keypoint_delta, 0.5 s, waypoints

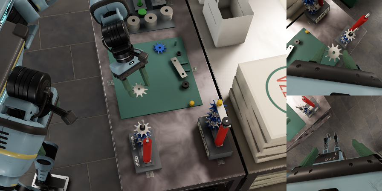R -232 930 461, 0 100 0, -21 0 -98, 110. L -9 1163 731, 34 85 -41, -77 0 -64, 57. Base. Camera 1334, 0 86 52, 100 0 0

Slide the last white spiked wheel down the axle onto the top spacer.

R500500500 L519478400483499504480500474 B500500500
